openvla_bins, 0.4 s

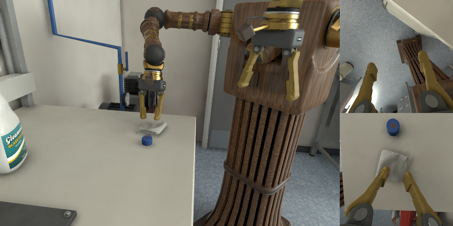R -68 7 778, -7 100 5, -95 -8 30, 34. L 210 -55 489, -3 92 38, -62 -32 72, 100. Camera 1230, 3 -92 -38

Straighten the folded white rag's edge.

130 135 133 128 87 111 78 128 128 128 128 128 128 255
